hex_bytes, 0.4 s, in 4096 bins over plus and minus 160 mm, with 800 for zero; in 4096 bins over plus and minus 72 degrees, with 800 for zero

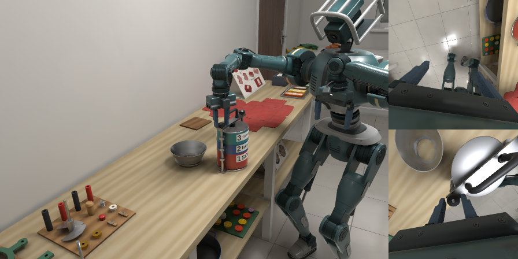R 84 495 1177, 0 100 1, 91 0 41, 36. L 481 465 1077, 0 100 0, -55 0 83, 110. Base. Camera 1526, -2 40 92, 100 5 0

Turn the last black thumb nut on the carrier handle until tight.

7F58037F97FC7FF27BAB9800800800800800800000800800800
